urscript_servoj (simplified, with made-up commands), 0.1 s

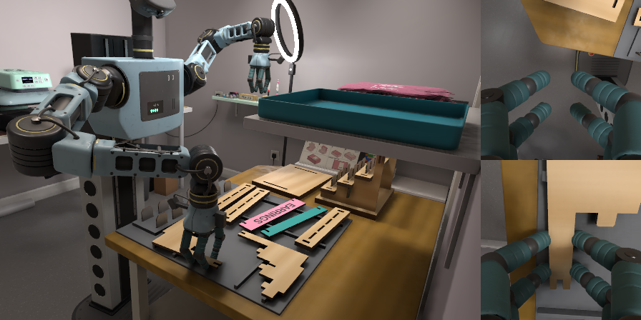R joints 57 64 -69 105 74 -84 -48, 449 -303 26, 0 0 -100, 5 100 0, 16, tips 19 -16 130, 19 17 131, -19 16 131, -19 -17 130. L joints 31 121 -4 124 -51 98 -63, 301 357 328, 0 0 -100, 0 -100 0, 19, tips 19 17 130, 19 -18 130, -19 -18 130, -19 18 130. Torso joints 627. Base. Camera 772 -860 470, -38 87 -31, 91 41 5
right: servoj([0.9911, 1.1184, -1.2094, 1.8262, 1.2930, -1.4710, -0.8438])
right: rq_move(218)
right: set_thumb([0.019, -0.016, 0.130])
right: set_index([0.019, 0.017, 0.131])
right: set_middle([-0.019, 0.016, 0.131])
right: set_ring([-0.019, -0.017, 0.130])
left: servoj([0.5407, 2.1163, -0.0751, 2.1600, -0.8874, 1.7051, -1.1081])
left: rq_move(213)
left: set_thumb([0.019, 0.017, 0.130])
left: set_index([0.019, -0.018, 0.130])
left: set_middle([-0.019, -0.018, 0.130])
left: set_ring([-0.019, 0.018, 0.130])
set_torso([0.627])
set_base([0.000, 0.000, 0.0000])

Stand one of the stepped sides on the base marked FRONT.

right: servoj([0.9917, 1.1179, -1.2098, 1.8262, 1.2923, -1.4722, -0.8439])
right: rq_move(252)
right: set_thumb([0.019, 0.007, 0.119])
right: set_index([0.019, -0.018, 0.110])
right: set_middle([-0.019, -0.019, 0.110])
right: set_ring([-0.019, 0.015, 0.112])
left: rq_move(212)
left: set_thumb([0.019, 0.019, 0.131])
left: set_index([0.019, -0.019, 0.131])
left: set_middle([-0.019, -0.019, 0.131])
left: set_ring([-0.019, 0.019, 0.131])
